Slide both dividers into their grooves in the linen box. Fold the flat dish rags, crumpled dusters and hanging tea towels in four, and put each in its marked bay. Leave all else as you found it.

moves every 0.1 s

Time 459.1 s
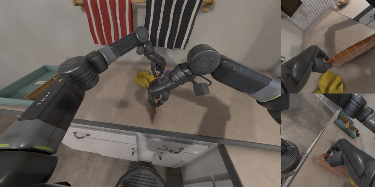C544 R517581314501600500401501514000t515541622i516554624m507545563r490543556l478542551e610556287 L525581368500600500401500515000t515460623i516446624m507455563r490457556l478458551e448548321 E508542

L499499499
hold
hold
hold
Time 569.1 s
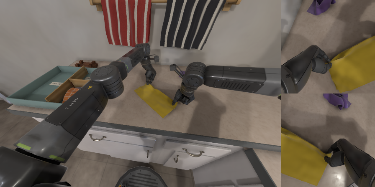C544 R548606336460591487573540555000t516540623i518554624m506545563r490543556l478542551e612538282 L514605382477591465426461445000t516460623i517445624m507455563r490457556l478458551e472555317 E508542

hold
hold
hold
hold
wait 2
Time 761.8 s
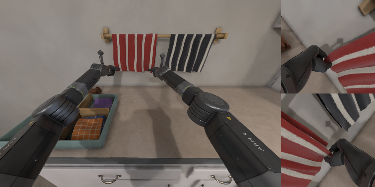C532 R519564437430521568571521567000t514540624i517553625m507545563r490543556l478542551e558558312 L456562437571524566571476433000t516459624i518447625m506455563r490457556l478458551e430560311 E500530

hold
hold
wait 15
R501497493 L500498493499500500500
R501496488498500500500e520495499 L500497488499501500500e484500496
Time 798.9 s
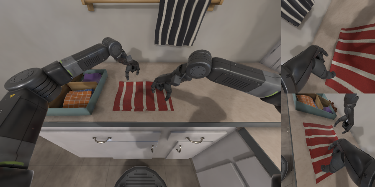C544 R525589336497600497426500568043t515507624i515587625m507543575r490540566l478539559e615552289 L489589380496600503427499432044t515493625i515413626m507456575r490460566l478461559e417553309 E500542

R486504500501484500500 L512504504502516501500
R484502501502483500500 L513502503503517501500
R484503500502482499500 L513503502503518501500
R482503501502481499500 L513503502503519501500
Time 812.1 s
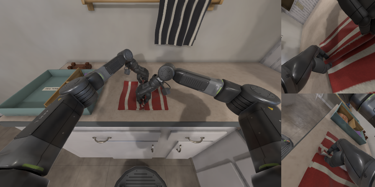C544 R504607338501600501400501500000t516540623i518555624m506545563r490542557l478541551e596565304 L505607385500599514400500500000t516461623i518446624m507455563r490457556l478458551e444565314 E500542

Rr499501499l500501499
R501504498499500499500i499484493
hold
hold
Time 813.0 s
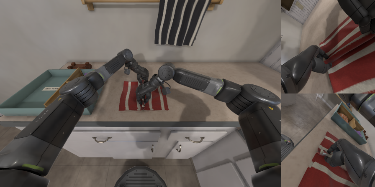C544 R505607338501600500400501500000t514540623i518555625m506545563r490543556l478542551e596565304 L505607385500599513400500500000t516460623i518446624m507455563r490457556l478458551e445564314 E500542

R500479498 L500478498
R500473497500500500500 L499472497
R499470496499500500500 L499471496
R499470496 L498470496
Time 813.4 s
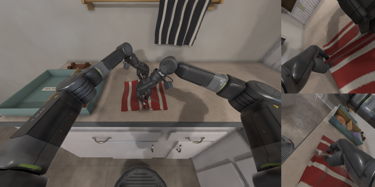C544 R505598337501600500400501500000t515541623i521555625m506545563r490543556l478542551e596561304 L505598384500599514400500500000t516460623i518446624m507455563r490457556l478458551e444560314 E500542

R499470497 L498470497
R499470496e498484501 L498470496
R499471494e499482500 L499471494501501500500
R498471492 L499471491
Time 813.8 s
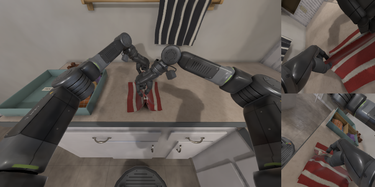C544 R505587336501600499400501500000t515541623i521555625m506545563r490543556l478542551e595555304 L504587383500599514400500500000t516460623i518446624m507455563r490457556l478458551e443555314 E500542

R498471490 L498470490
R497471489 L497471489
R497471489 L498471489
R497471490 L498471489501500500500e493485498
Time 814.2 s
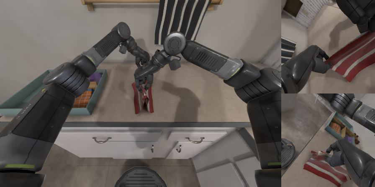C544 R504577333501600499400501500000t515541623i521555625m506545563r490543556l478542551e594550304 L504576379500599515400500501000t516460623i518446624m507455563r490457556l478458551e441550314 E500542

R497471491 L497471490
R496472492 L496472491
R494471493 L495471492
R493471494e491483501 L493471494501500500500
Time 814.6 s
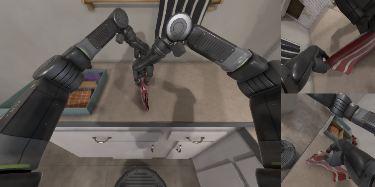C544 R503565330501600499400501500000t515541623i521555625m506545563r490543556l478542551e592544305 L503565376500599516400499501000t516460623i518446624m507455563r490457556l478458551e439544313 E500542

R491472494e490483501 L491472495
R489472495e488481501 L489473495
R488475496 L489475495
R490478497 L490478496501500500500
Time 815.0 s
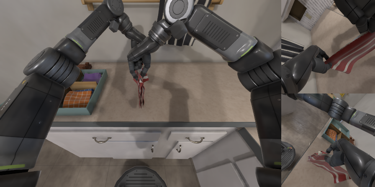C544 R499555329501600499400501500000t515541623i521555625m506545563r490543556l478542551e588538305 L499555375500599517400500501000t516460623i518446624m507455563r490457556l478458551e438539311 E500542

R492483497 L492483497
R495490498 L495489498
hold
hold
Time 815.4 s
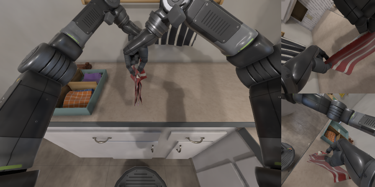C544 R497551328501600499400501500000t515541623i521555625m506545563r490543556l478542551e585535306 L497551375500598517400500501000t516460623i518446624m507455563r490457556l478458551e438536311 E500542

R500499498
hold
L499499498
hold
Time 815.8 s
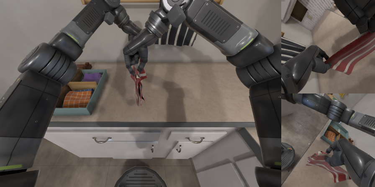C544 R497551328501600499400501500000t515541623i521555625m506545563r490543556l478542551e585535305 L497551374500598517400499501000t516460623i518446624m507455563r490457556l478458551e437536311 E500542

R500499499
hold
hold
hold
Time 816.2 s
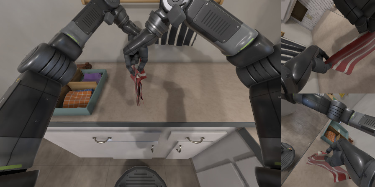C544 R497551328501600499400501500000t515541623i521555625m506545563r490543556l478542551e585535305 L497551374500598517400500501000t516460623i518446624m507455563r490457556l478458551e437536311 E500542

hold
hold
hold
hold
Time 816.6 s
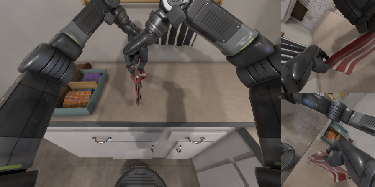C544 R497551328501600499400501500000t515541623i521555625m506545563r490543556l478542551e585535305 L497551374500598517400500501000t516460623i518446624m507455563r490457556l478458551e437536311 E500542

hold
B500501500
B500507500
B501516500
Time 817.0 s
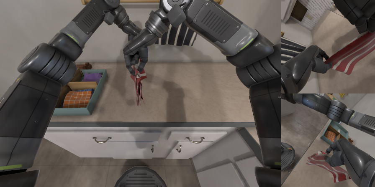C544 R497551328501600499400501500000t515541623i521555625m506545563r490543556l478542551e584535305 L497551374499598517400499501000t516460623i518446624m507455563r490457556l478458551e436536311 E500542

R496499499500500500500 B502526500
B503535501
B503542501
L497499499500500499500 B504549501
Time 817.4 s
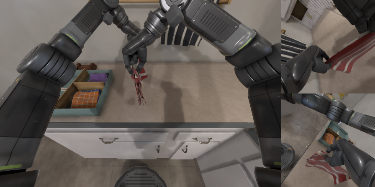C544 R496551328501600499400501500000t515541623i521555625m506545563r490543556l478542551e584535306 L496551375500598517400499501000t516460623i518446624m507455563r490457556l478458551e436537311 E500542

B504555500
B505560500
B505563501
R499499498 B505566501
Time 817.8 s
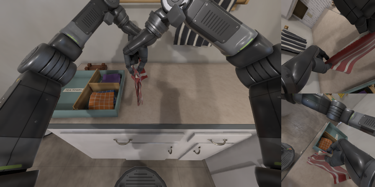C544 R497551328501600499400501500000t515541623i521555625m506545563r490543556l478542551e581535306 L497551375500598517400500501000t516460623i518446624m507455563r490457556l478458551e433537311 E500542

B505565501
B505566501
B505564501
B505561500
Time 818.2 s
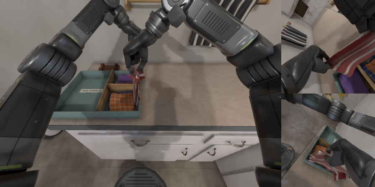C544 R497551328501600499400501500000t515541623i521555625m506545563r490543556l478542551e586535305 L497551375500599517400500501000t516460623i518446624m507455563r490457556l478458551e438537311 E500542

B504557500
B504552500
B503544501
B503537501
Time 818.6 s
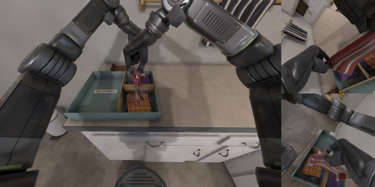C544 R497551328501600499400501500000t515541623i521555625m506545563r490543556l478542551e586535305 L497551374500598517400500501000t516460623i518446624m507455563r490457556l478458551e438537311 E500542

B502529501
B502520500
B501511500
hold
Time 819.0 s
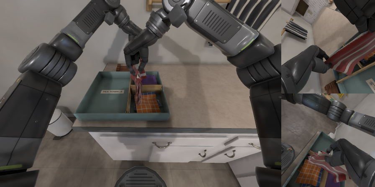C544 R498551328501600499400501500000t515541623i521555625m506545563r490543556l478542551e587535305 L498551374500598517400500501000t516460623i518446624m507455563r490457556l478458551e439536311 E500542

hold
hold
hold
hold
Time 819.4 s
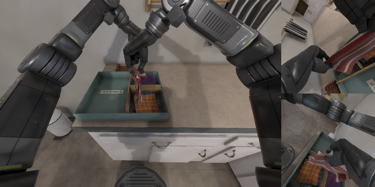C544 R497551328501600499400501500000t515541623i521555625m506545563r490543556l478542551e585535306 L497551375500598517400500501000t516460623i518446624m507455563r490457556l478458551e437537311 E500542

hold
hold
hold
R501504500 L501504499
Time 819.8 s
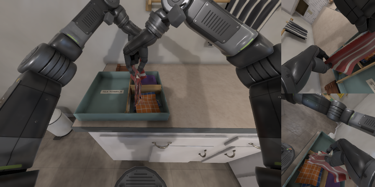C544 R497551328501600499400501500000t515541623i521555625m506545563r490543556l478542551e585535305 L497551375500599517400500501000t516460623i518446624m507455563r490457556l478458551e437537311 E500542

R500509501 L500509501499500500500
R499515503501501501500 L499515503
R497518504 L498518504
R493518505 L494517504499500500500
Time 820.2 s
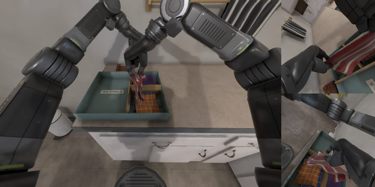C544 R496556330500600500400500501000t515541623i521555625m506545563r490543556l478542551e586538306 L497556376500599516400500501000t516460623i518446624m507455563r490457556l478458551e437540312 E500542

R489515504 L489515504
R481511504 L482511503
R476509503 L476509503
R473508503 L473508503
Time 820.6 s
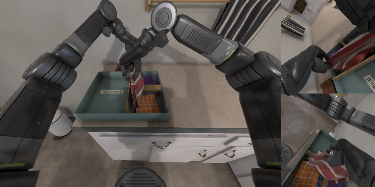C544 R490562332500600500400500501000t515541623i521555625m506545563r490543556l478542551e581541308 L491561378500599515400500501000t516460623i518446624m507455563r490457556l478458551e433543312 E500542

R474509503500500499500e478499506 L473509503500500499500
R475509502e478497505 L474509502500500498500
R476508502501500498500 L475509502500500498500
R476508502501500497500 L476508501500500497500
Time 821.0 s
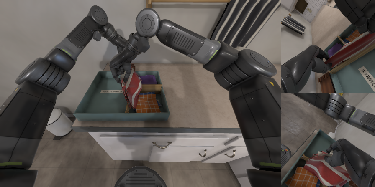C544 R481565333502600500400502501000t515541623i521555625m506545563r490543556l478542551e573540310 L481565379502599515400502501000t516460623i518446624m507455563r490457556l478458551e426547311 E500542

R476509501500500497500 L477508501500500497500e484505497
R477510501500500497500 L477510501500500497500
R477511500500500497500 L477511501500500497500
R479512500501500497500 L479512500500500497500
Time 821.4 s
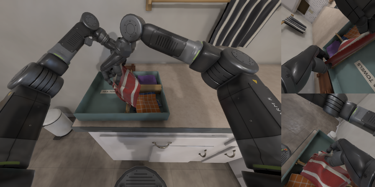C544 R472569334506600500400506501000t515541623i521555625m506545563r490543556l478542551e563540312 L472569380506599515400506501000t516460623i518446624m507455563r490457556l478458551e420550309 E500542

R479514500500500497500 L479513500500500497500
R480514500500500497500 L480514500500500497500
R480514499500500497500 L479514500500500496500
R480515499501500497500e476495498 L480515499500500496500
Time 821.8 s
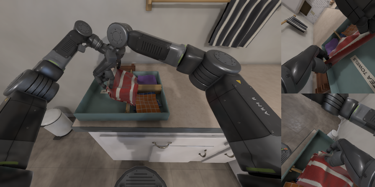C544 R463575334511599499401511501000t515541623i521555625m506545563r490543556l478542551e554541312 L464575381511598515401511501000t516460623i518446624m507455563r490457556l478458551e414555307 E500542

R480515499501500496500e476493496 L480515499500500496500
R481515499501500496500e474494496 L481515498500500496500
R481516498500500495500 L481516499500500496500
R481516499500500495500 L481516499500500495500
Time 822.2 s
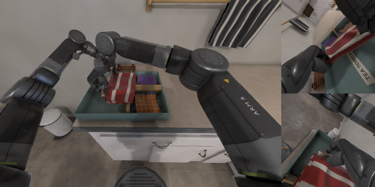C544 R456582335517599500401517501000t515541623i521555625m506545563r490543556l478542551e544539311 L456582381516597515401516501000t516460623i518446624m507455563r490457556l478458551e409560305 E500542

R482517499500500495500 L482517499500500495500
R483518499500500496500 L482518499500500495500
R483518498500500496500 L483518499500500496500
R485517499501500496500 L485518499500500496500
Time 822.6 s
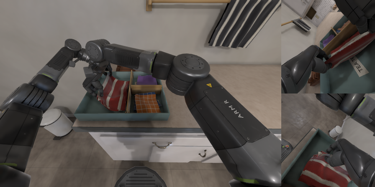C544 R450588335522597499403522501000t515541623i521554625m506545563r490543556l478542551e533543309 L450588381522596515403522501000t516460623i518446624m507455563r490457556l478458551e406565303 E500542

R487516499501500496500 L487516499500500496500
R490514499 L490514498500500497500
R493510498500500498500 L494509499
R497505499 L497505499500500499500
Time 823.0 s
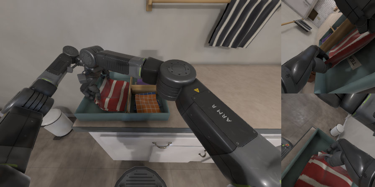C544 R444595335527596499404527501000t515541623i521554625m506545563r490543556l478542551e526546307 L445595381527595515404527501000t516460623i518446624m507455563r490457556l478458551e405568302 E500542

hold
hold
hold
hold
R502499498
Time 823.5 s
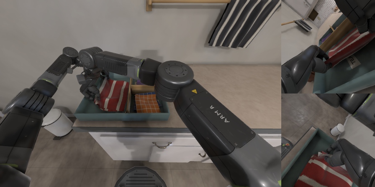C544 R444596335528596500404528501000t515541623i521554625m506545563r490543556l478542551e525546306 L444596381528595515404528501000t516460623i518446624m507455563r490457556l478458551e405569302 E500542

L502498498
L503498498
R502498498
hold
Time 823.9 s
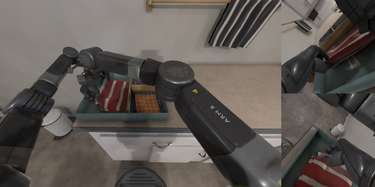C544 R444595335528596500404528501000t515541623i521554625m506545563r490543556l478542551e525546306 L445596381528595515404528501000t516460623i518446624m507455563r490457556l478458551e405569302 E500542

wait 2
R501499499
L501498498501500500500t501484494i501514494
Rt502512496i498487495m500500503r500499502l500499501 Lt501488496i500510496
Rt501501500i497497499m500499506r500498506l501498505 Lt501490496i501509497
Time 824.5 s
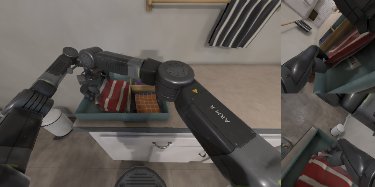C544 R444595335528596500404528501000t514540623i519555625m506545564r490542557l478541551e525546306 L445595381528595516404528501000t515461623i516445624m507455563r490457556l478458551e405569302 E500542

Rt500493501i496505500m500499510l501498508 Lt501493498i501505498m500500502r500501502l500501501
Ri497505501m500499508 L501498499t501501500i500499500m499501507r500501504l501501503
Rt502489501i497510501m500500506r500500502 Lt500508501i498492501m499500507r500504507l501502507
R501498499t501493501i498506501r500500502l500500502 Lt500510501i498491501m500501509r500502508l500502505
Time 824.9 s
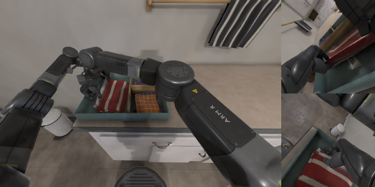C544 R444595335528596500404528501006t515532624i515562626m506543574r490541562l479539558e525546306 L445595381528595516404528501001t515464624i516441625m506456569r490460561l479460555e405569302 E500542

Rt500497500i499503500 L501498499l500501502
Rr500500502 Lt500504500m500501504l500500502
Rr500500502 Li500500501r500500502
Rt500498500i500502500 Lt500502500i500498500r500500501
R501498499t500497500i500503500r500500502 L500498499l500500501
